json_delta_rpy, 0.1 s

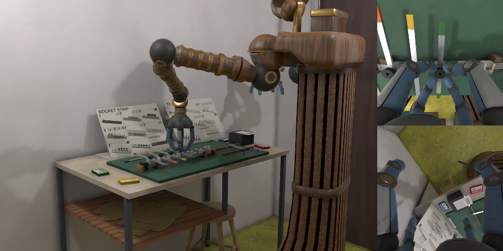R 450 -678 318, 0 0 -100, 0 100 0, 195, tips 0 -110 179, 109 0 179, 0 109 179, -109 0 179. L 548 199 91, 0 0 -100, 49 -87 0, 27, tips 0 23 178, 23 0 178, -1 -23 178, -23 0 178. Base. Camera -612 1918 573, 53 -83 -17, -84 -54 0

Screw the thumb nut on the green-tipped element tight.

{"left": {"position": {"x": -0.5, "y": 0.0, "z": -0.1}, "rotation": {"roll": 0.1, "pitch": 0.0, "yaw": 1.9}, "grip": 0.19, "middle": {"middle_x": 0.0, "middle_y": -1.2, "middle_z": 0.4}, "ring": {"ring_x": -1.0, "ring_y": 0.4, "ring_z": 0.6}}}
